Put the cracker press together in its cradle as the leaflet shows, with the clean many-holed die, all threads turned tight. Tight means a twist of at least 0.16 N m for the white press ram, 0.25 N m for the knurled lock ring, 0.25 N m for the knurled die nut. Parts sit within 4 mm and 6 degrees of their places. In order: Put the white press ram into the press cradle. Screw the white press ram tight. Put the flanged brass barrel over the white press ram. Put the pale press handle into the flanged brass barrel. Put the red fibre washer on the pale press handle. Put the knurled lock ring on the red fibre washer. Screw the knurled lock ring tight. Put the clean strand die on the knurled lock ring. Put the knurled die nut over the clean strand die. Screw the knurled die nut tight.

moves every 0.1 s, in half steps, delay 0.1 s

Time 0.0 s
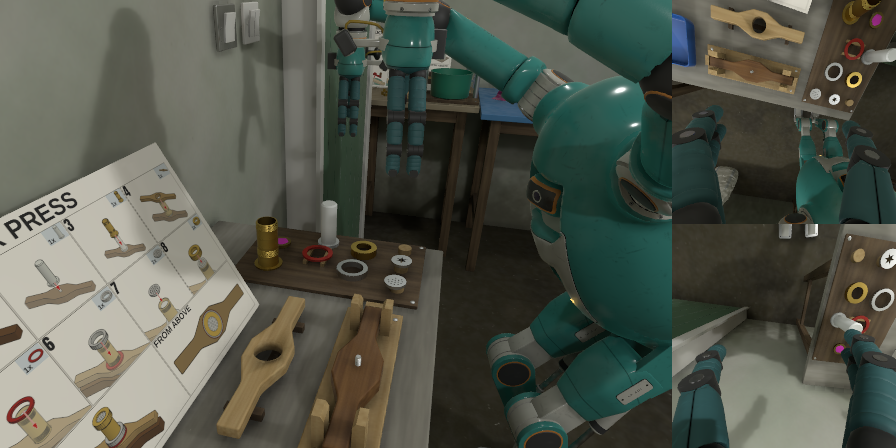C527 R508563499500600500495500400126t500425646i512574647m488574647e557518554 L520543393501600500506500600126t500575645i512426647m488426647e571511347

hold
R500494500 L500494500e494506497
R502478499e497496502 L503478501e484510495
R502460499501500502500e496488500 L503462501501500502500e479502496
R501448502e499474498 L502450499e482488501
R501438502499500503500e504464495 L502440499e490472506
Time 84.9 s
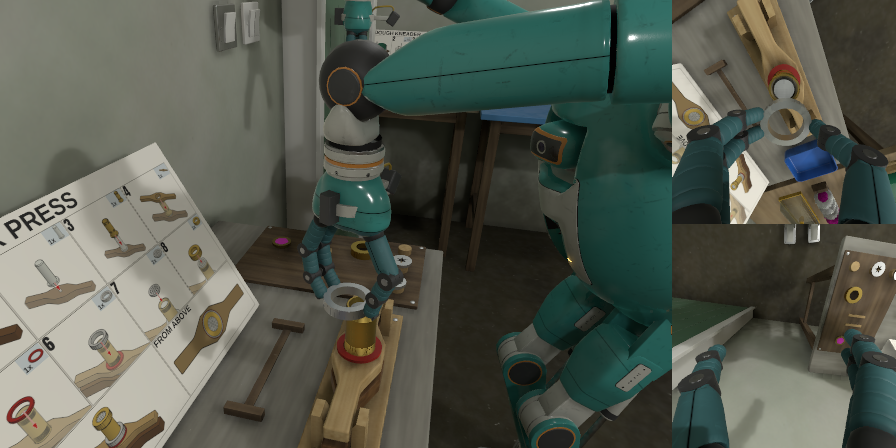C527 R511543509500600500495500400126t500425646i512574647m488574647e563503559 L505577364500600500574500433048t500536645i512471647m488471647e574506339

L518508527502506499500
L514510520500506500500
L509512511
L505510504
hold
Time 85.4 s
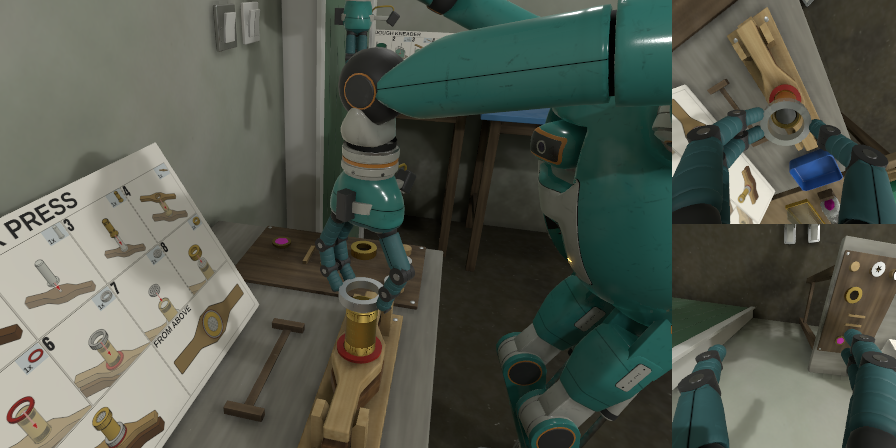C527 R511543509500600500495500400126t500425646i512574647m488574647e563503559 L509580369500600500571500429048t500536645i512471647m488471647e575507338

hold
hold
L501502502500502500500
L499506503
L499508503500502500500
L498508501
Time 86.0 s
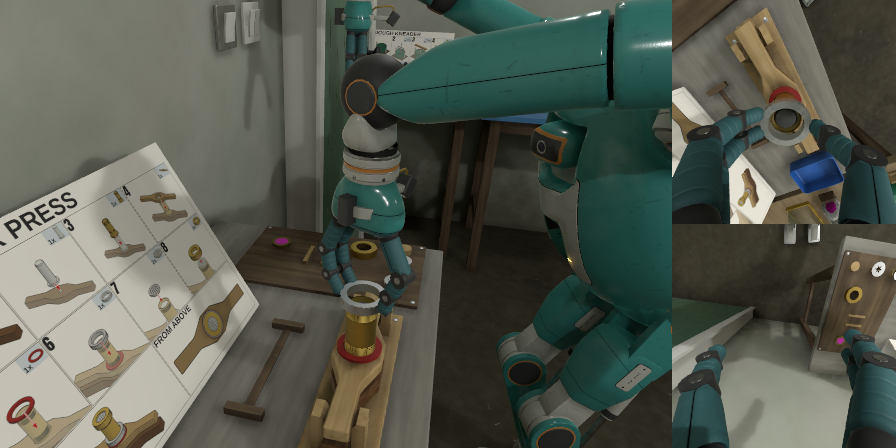C527 R511543509500600500495500400126t500425646i512574647m488574647e563503560 L509581370500600500570500429048t500536645i512471647m488471647e575507338

L500508500
L500508500
L500506500
hold
hold
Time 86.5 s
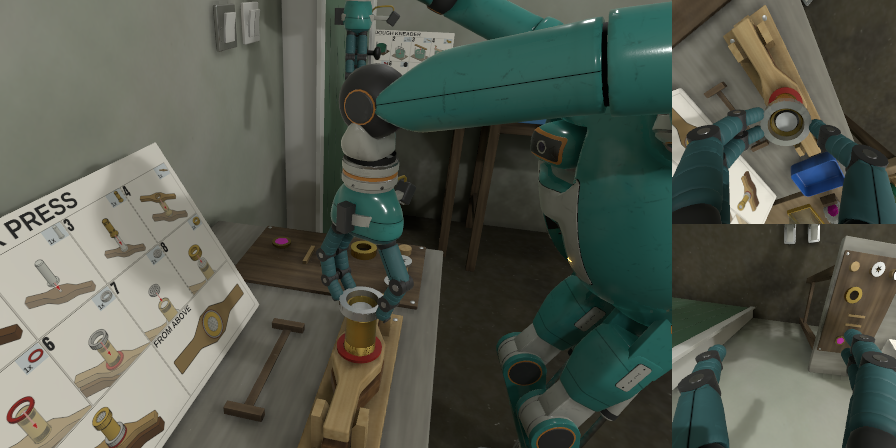C527 R511543509500600500495500400126t500425646i512574647m488574647e563503559 L509583369500600500570500428048t500536645i512471647m488471647e574508338

hold
L500508500
L501518502
L501528502
L500536500
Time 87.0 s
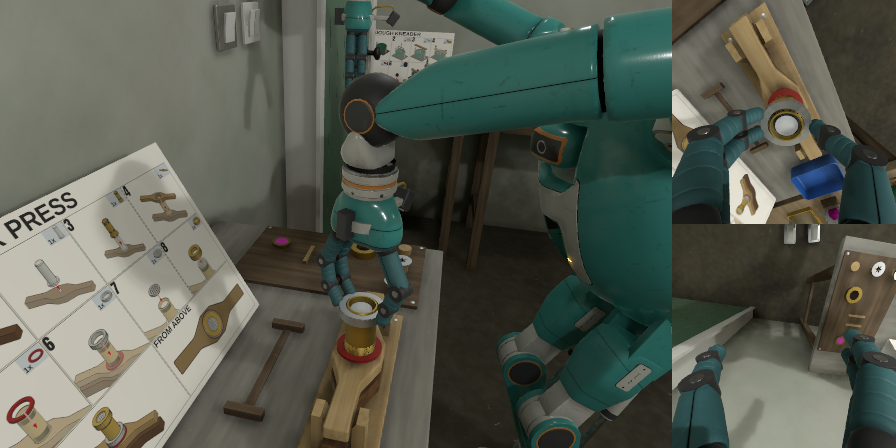C527 R511543509500600500495500400126t500425646i512574647m488574647e563503559 L509587369500600500570500429048t500536645i512471647m488471647e574509338

L500538500
L501532502
L501526502e491504505
L500522500e495502503
L500516500e497502502
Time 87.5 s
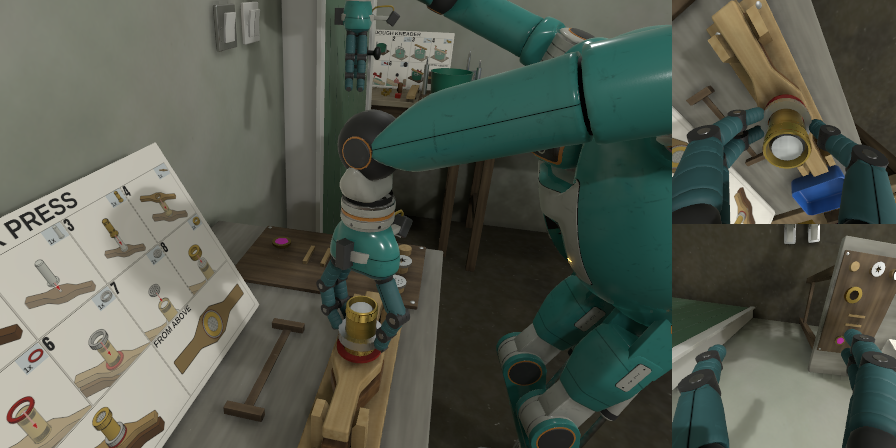C527 R511543509500600500495500400126t500425646i512574647m488574647e564503559 L509595369500600500570500429048t500536645i512471647m488471647e572511339

L501510502
L501504502
hold
hold
L501502502500546500500
L501502502500592500500
